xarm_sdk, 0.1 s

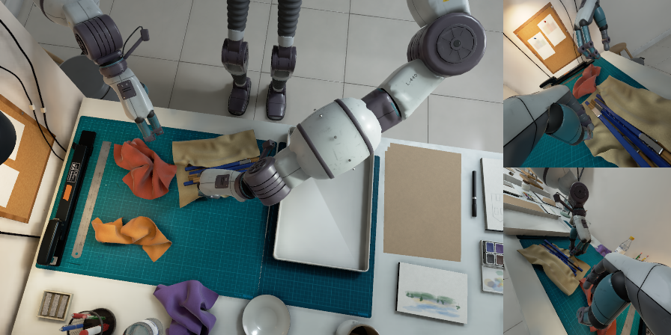R 551 -238 103, 7 9 -99, 87 49 11, 40, tips 21 27 153, 30 88 154, 6 88 154. L 698 -36 34, 0 -5 -100, -6 100 -5, 0, tips 21 -52 154, 30 -64 155, 6 -64 154. Base. Camera 924 78 1038, -29 -3 -96, -14 99 1
right.set_servo_cartesian([551.2, -238.1, 103.0, 173.9, -2.7, 119.7])
right.set_gripper_position(289)
right.move_thumb(21.4, 27.2, 153.3)
right.move_index(30.0, 88.1, 154.4)
right.move_middle(5.7, 88.0, 154.4)
left.set_servo_cartesian([698.0, -35.5, 34.1, -177.2, -0.1, -176.5])
left.set_gripper_position(0)
left.move_thumb(20.9, -52.0, 153.7)
left.move_index(30.0, -64.0, 155.1)
left.move_middle(6.2, -63.8, 154.1)
base.move(0.0, 0.0, 0.0)

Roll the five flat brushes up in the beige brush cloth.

right.set_servo_cartesian([551.2, -237.9, 103.1, 173.8, -2.7, 119.6])
right.set_gripper_position(288)
right.move_thumb(21.4, 27.4, 153.3)
right.move_index(30.1, 88.2, 154.3)
right.move_middle(6.2, 87.7, 154.4)
left.set_servo_cartesian([702.0, -34.9, 33.9, -177.2, 0.4, -176.0])
left.move_thumb(22.1, -66.1, 148.7)
left.move_index(29.6, -54.0, 151.3)
left.move_middle(6.5, -59.8, 152.1)
base.move(0.1, 0.2, 0.0)
